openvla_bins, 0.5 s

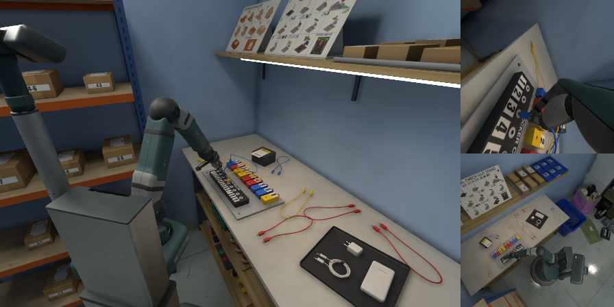R -45 98 1279, 50 73 47, -16 -45 88, 0, tips 15 41 124, 17 51 126, 6 43 70. Base. Camera 742, -3 -89 -45

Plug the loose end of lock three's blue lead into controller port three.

128 128 128 128 128 128 24 127 114 130 125 145 130 128 128 131 128 128 128
